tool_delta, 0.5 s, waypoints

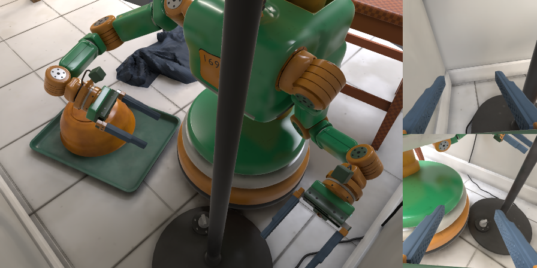R -121 586 471, 86 44 -24, -26 -2 -97, 80. L 157 575 182, -70 30 -65, -67 3 74, 80. Camera 898, 1 79 61, 100 -1 0

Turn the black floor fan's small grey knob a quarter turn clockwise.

R474522570519471479500 L497497500493486502500
